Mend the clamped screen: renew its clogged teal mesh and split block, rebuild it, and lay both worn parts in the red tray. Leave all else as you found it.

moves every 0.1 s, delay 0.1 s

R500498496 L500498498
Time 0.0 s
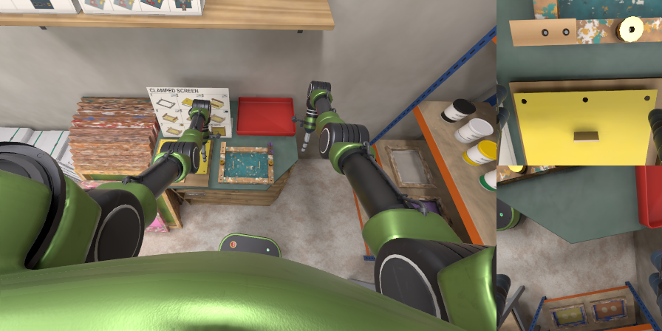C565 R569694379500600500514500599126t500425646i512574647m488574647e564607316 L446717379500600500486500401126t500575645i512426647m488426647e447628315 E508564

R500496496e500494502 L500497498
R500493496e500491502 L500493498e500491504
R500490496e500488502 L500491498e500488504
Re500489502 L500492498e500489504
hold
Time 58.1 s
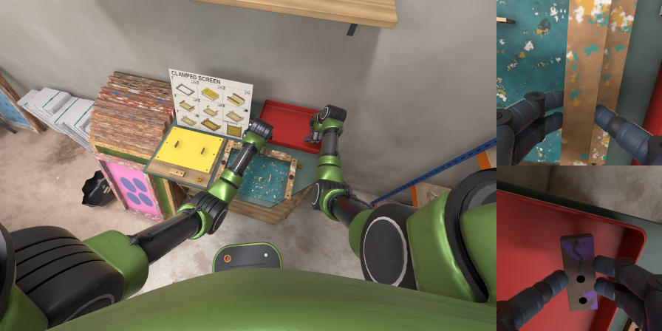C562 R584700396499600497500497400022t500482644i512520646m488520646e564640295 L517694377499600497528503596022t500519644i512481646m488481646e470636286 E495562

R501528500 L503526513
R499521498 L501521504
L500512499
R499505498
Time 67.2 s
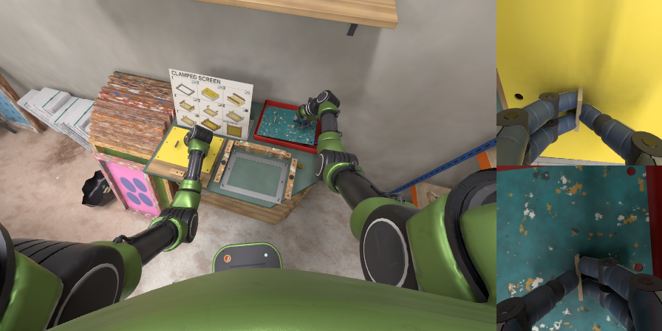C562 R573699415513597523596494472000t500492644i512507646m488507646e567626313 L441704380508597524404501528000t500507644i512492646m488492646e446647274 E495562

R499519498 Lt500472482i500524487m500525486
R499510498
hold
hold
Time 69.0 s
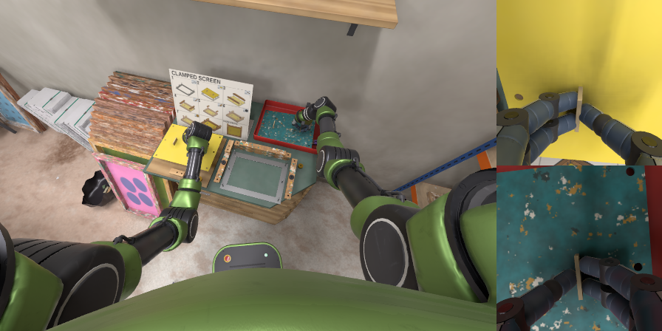C562 R573703415513596523596494472003t500489645i512509646m488510646e567624314 L441696379508597525404500528000t500507644i512492646m488492646e447647274 E495562

R500471494t500483500i500517500m500517500 L543487479
R500466487499500500500t500478501i500522501m500522501 L557493473
R500473468497500501500 L565497470
R501484449495500502500 L568499468500500499500
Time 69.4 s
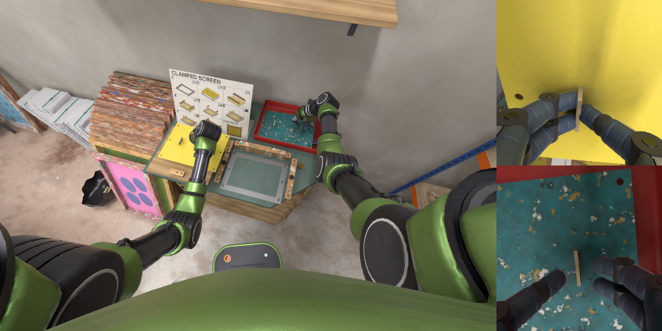C562 R573693411513597522596494472043t500469645i512529647m488530647e566630308 L459691371507597525404500528000t500507644i512492646m488492646e451649269 E495562

R501494433494501503500 L569499468
R501498427494501504500i500502500 L569499468
R501500424493500504500 L569499468
R501500423493500504500 L569500468499500499500
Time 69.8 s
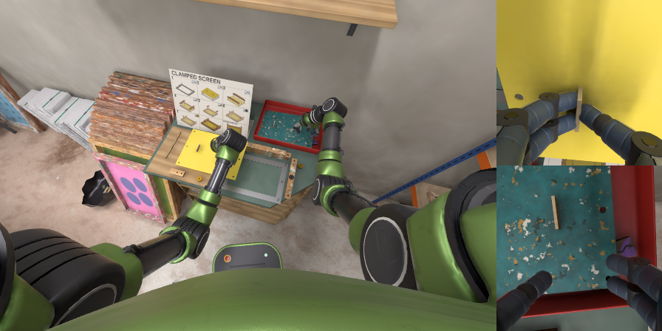C562 R573691391509598517596496471051t500466645i512533647m488533647e564643290 L480691362508596525404501528000t500507644i512492646m488492646e457649265 E495562

R501500423493500504500 L569500468
R501500424493500504500 L568500468
R501500424493500503500 L568499469
R501500425492500503500 L565499469
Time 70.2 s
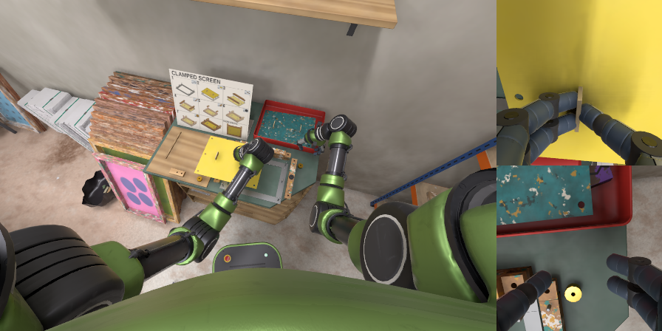C562 R574691365505599510596498472051t500466645i512534647m488534647e561651271 L504692352508597525404501528000t500507644i512492646m488492646e465648265 E495562

R501500431493500503500 L558499473500500499500
R500500440494500503500 L548501477
R500500453495500503500 L533505484
R500500466 L518508490499500499500t500473483i500525486m500525485
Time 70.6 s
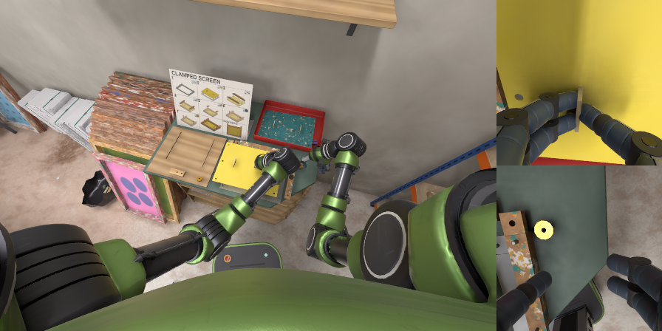C562 R574691343502600503596499472051t500466645i512534647m488534647e557654257 L523692343509596525404501528000t500507644i512492646m488492646e473645266 E495562

R499500481 L507507495
R499500491
R499500497499500500500
hold
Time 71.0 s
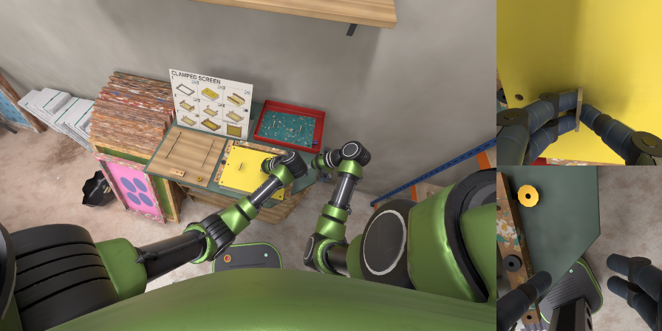C562 R574692336500600501596500472051t500466645i512534647m488534647e556654254 L527694341509597524404502528000t500507644i512492646m488493646e474645266 E495562

L499499499
hold
L499500499
L498503500
L498506500499501500500
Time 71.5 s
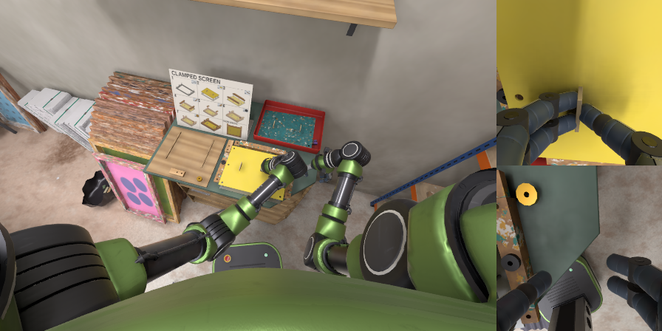C562 R574692336500600500596500472051t500466645i512534647m488534647e556654254 L527694341509597524404502528000t500507644i512492646m488493646e474645266 E495562

L498507500
L498505500
hold
hold
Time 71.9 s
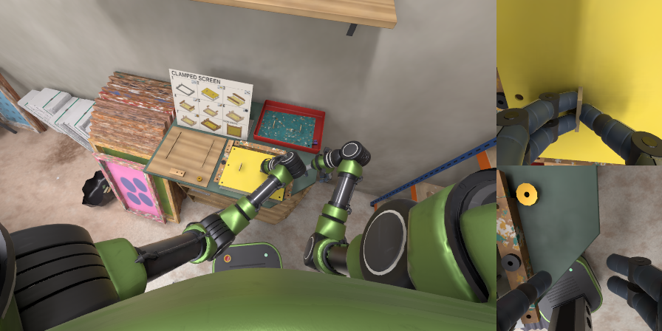C562 R574692336500600500596500472051t500466645i512534647m488534647e556654254 L526697342510597523404503529000t500507644i512492646m488493646e473645266 E495562

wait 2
L499500498
L499501498
L499503498
L499504499
